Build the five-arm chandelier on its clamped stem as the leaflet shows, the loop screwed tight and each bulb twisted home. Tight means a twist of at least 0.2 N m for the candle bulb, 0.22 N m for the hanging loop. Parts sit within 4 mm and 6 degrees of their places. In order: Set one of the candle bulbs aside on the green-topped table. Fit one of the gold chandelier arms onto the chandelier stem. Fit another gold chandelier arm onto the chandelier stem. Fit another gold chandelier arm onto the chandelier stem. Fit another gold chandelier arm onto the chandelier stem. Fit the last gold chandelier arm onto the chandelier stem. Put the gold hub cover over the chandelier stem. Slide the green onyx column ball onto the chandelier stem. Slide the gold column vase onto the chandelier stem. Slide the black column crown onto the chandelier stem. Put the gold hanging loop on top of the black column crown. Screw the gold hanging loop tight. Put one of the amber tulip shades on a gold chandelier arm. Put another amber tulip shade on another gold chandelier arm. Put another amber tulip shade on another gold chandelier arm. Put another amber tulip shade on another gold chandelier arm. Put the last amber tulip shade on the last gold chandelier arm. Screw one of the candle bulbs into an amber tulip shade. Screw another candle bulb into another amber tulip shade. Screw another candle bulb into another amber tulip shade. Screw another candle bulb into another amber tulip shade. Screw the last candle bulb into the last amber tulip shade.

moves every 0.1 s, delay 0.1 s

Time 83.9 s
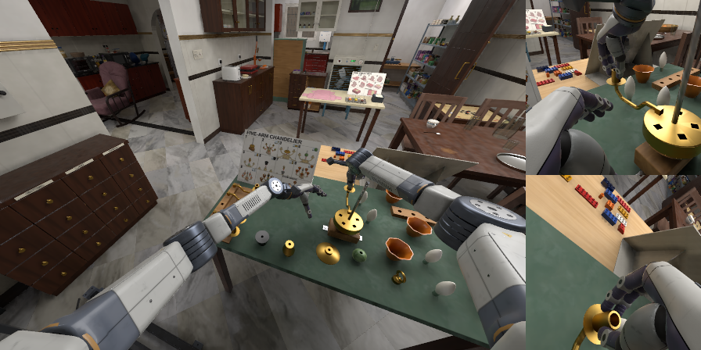C539 R602636398515599494545499590016t514531624i524561625m506563626r490543556l478542551e606574300 L556638369562574474439526425096t515512623i521394624m504394625r487393622l472396602e458600303 E500540

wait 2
R500500500
Rt500507498i499498499m500493497
Rt500499500i500499500m500499500
Rt500498500i500502500m500502500
Rt500496500i500504500m500504500
Rt500493500i500510500m500509499r500499502l500499501
Rt500493500r500500504l501498505
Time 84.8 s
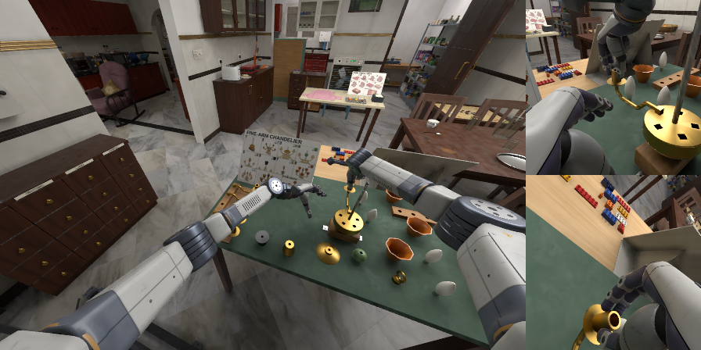C539 R602636398515599494545499590023t514527624i524564625m506566626r490543556l478542551e607574300 L556638369562574474439526425096t515512623i521394624m504394625r487393622l472396602e458600303 E500540

Rt501497500i500505500m500504499r500499503l500499504
Rr500498506l501498504
Rl500499504
Rr499501503l501499504
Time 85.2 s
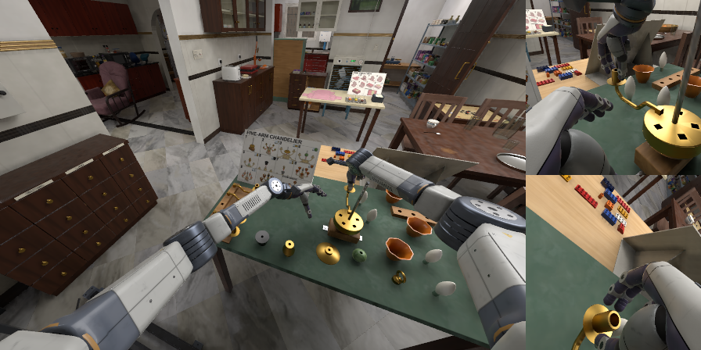C539 R602636398515599494545499590033t515523624i524571625m506572625r490541562l479539556e607574300 L556638369562574474439526425096t515512623i521394624m504394625r487393622l472396602e458600303 E500540

Rr500500502
Rr500500502
Rl500500501
Rr500499501
Li501500500r500508501l500501501
Li502500500m501500500r500538496l502520507
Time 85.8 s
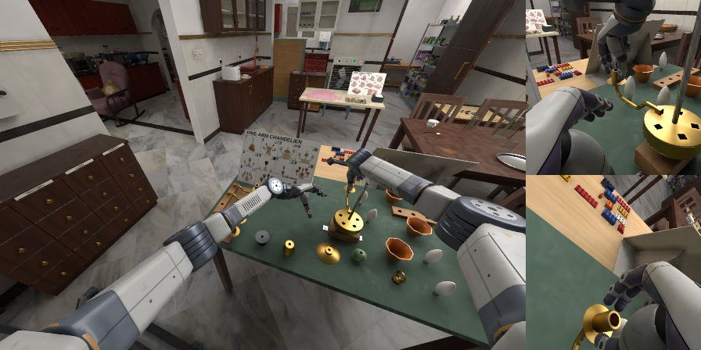C539 R602636398515599494545499590033t515523624i524571625m506572625r490541566l479539560e607574300 L556638369562574474439526425096t515512623i521394624m504394625r487393622l472396602e458600303 E500540

Li502500500m502500500r502563471l505552498
Lr502552450l507562471
Lr502524453l505539452
Ll502512464
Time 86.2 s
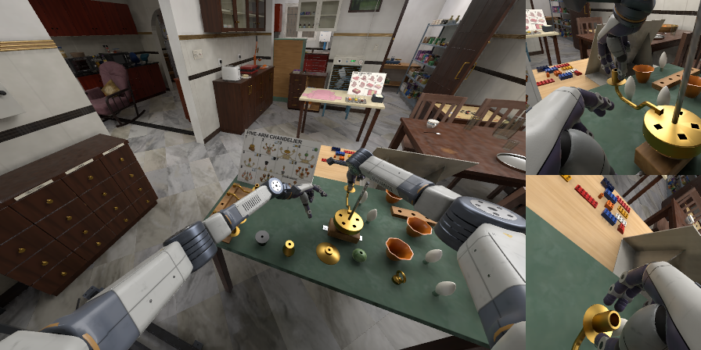C539 R602636398515599494545499590033t515523624i524571625m506572625r490540566l479539560e607574300 L556638369562574474439526425096t515512623i523394624m506394625r489456593l477450598e458600303 E500540

Ll500499484
Lr501500498
R500497500t500499500 L500493498498500501500t500489501i500515501m500512500r501500498l500500497
R499492500 L499482493494501503500t500488501e485484512
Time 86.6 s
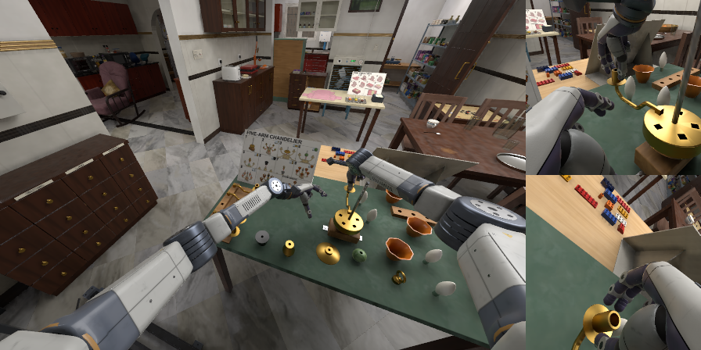C539 R602636398515599494545499590033t515523624i524571625m506572625r490540566l479539560e607574300 L556638369562574474439526425096t515512623i523394624m506394625r490460568l478461561e458600303 E500540

R499483499 L497467485488501507500t500487501i501512500m500512500r500500499e476469521
R499471495 L492456477481500512500t500488500i501511500m500512500e475458524
R506465483501502500500 L486455471475496517500t500488500i500512500m500512500
R517468466502504501500 L478466469472491524500t500489500i500512500m500512500
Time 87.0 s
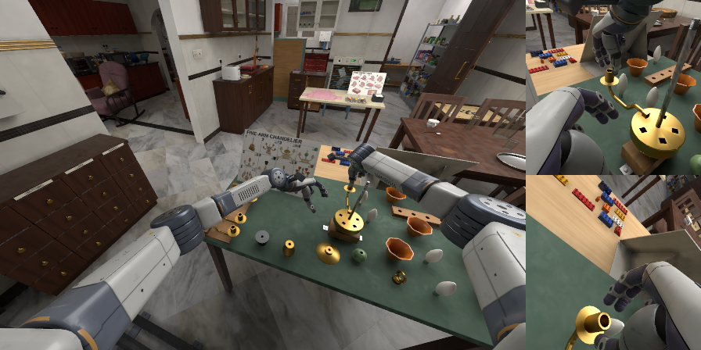C540 R602627396515599494545498589034t515522624i524571625m506572625r490540566l479539560e612570297 L554623361553574459437502422066t515494625i524415626m506412625r490460566l478461560e447584312 E500540

R526471454502505501500 L470479470473485529500t500489500i500505500m500510500
R530474449502505502500 L463493475476480531500t500497500i500504500m500505500
R529475449501506502500e537485453 L456504482481475531500t500497500i500502500m500504500e485464506
R528474449501506501500e532483453 L449511488487472532500t500500499m500501500
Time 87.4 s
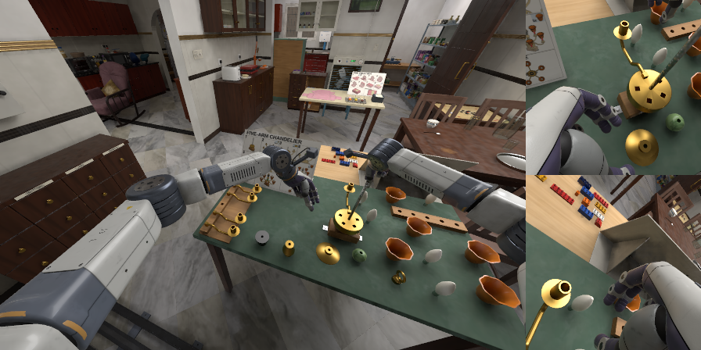C539 R612616378513599497551496586034t515522624i524571625m506572625r490540566l479539560e628565279 L540617349536573443468452418046t515484625i524424626m506423625r490460566l478461560e439567317 E500540

R527474449501506501500 L445515493492469531500t500493499i500504499m500504499r500500499l501499499
R528474449502506502500 L443519496497467530500t500498500i500502500m500502500r499500500l501499500
R529474449502505502500 L441521499502467528500t500492499i499504499m500504499r500500498l500499499
R530474449502505501500 L439522502507467527500t500501500i500498500m500498500r500500501l500500501e488486499
